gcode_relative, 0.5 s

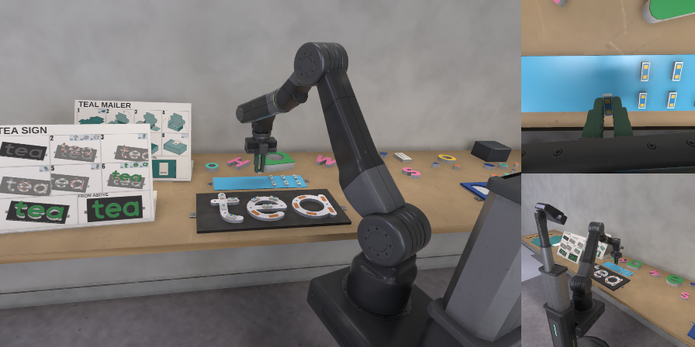R 657 43 65, 0 0 -100, -19 -98 0, 11. Base. Camera -324 547 586, 80 -42 -44, -43 -90 6

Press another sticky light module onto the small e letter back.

G91 G1 X-111.7 Y59.5 Z1.5 A0.0 B0.0 C16.2 S0.0
